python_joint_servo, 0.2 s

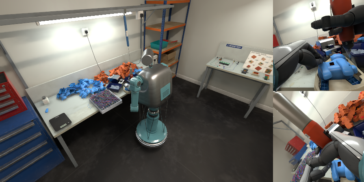R joints 18 27 -40 116 57 -14 60, 441 26 180, -2 100 0, 100 2 0, 14, tips 25 4 123, 19 35 106, 6 31 74. L joints 1 13 -43 123 -51 -53 84, 454 55 86, 62 -34 -70, -78 -37 -51, 0, tips 14 -44 123, 22 -50 126, 4 -49 125. Torso joints 253. Base. Camera -718 1027 1110, 57 -57 -59, -71 -70 -1
right.servo_j([0.306, 0.479, -0.690, 2.023, 1.002, -0.251, 1.049])
right.gripper.move(0.014)
right.move_thumb(0.025, 0.004, 0.123)
right.move_index(0.019, 0.035, 0.106)
right.move_middle(0.006, 0.031, 0.074)
left.servo_j([0.019, 0.229, -0.747, 2.155, -0.889, -0.926, 1.473])
left.gripper.move(0.000)
left.move_thumb(0.014, -0.044, 0.123)
left.move_index(0.022, -0.050, 0.126)
left.move_middle(0.004, -0.049, 0.125)
torso.move(0.253)
base.move(0.000, 0.000, 0.000)

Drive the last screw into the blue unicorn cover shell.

right.servo_j([0.323, 0.485, -0.721, 1.994, 1.021, -0.215, 1.029])
right.gripper.move(0.015)
right.move_thumb(0.026, 0.004, 0.123)
right.move_middle(0.006, 0.034, 0.065)
left.servo_j([0.021, 0.229, -0.745, 2.146, -0.884, -0.925, 1.475])
left.move_thumb(0.016, -0.047, 0.122)
left.move_index(0.021, -0.044, 0.123)
left.move_middle(0.004, -0.046, 0.124)
